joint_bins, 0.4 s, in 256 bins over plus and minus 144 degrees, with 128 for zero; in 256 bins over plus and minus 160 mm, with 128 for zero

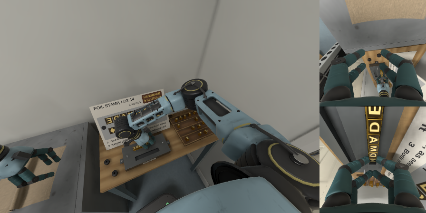R joints 84 20 -109 99 79 -98 86, 397 -130 901, -4 -47 -88, 100 -7 0, 9, tips 18 -12 130, 19 13 130, -19 5 128, -19 -6 128. L joints 110 71 -114 111 -70 77 19, 420 264 1018, -8 -28 -96, 96 -27 0, 33, tips 19 25 131, 19 -24 131, -19 -24 131, -19 24 131. Torso joints 752. Base. Head -28 45. Camera 125 -38 1454, 62 -34 -71, -48 -88 0

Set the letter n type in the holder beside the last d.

130 130 129 131 129 127 127 40 128 120 130 128 138 131 128 137 131 128 120 131 128 128 128 128 128 128 128 75 128 128 128 128 128 128 128 128 128 128 128 128 128 128 128 128 128 128
